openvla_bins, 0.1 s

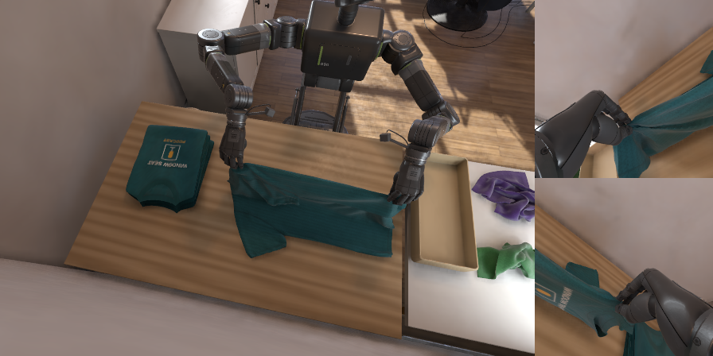R -95 -49 932, -2 58 82, -17 80 -57, 0, tips 16 36 125, 22 52 126, 4 51 126, -13 48 122, -28 49 110. L 402 63 884, -4 58 82, 24 -79 57, 0, tips 15 -37 125, 21 -52 126, 5 -51 125, -12 -47 122, -27 -49 109. Base. Camera 1070, -1 -40 -92

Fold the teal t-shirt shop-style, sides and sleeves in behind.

128 128 128 128 128 128 0 128 128 128 128 128 128 128 128 128 128 128 128 128 128 128 128 128 128 128 128 128 0 128 128 128 128 128 128 128 128 128 128 128 128 128 128 128 128 128 128
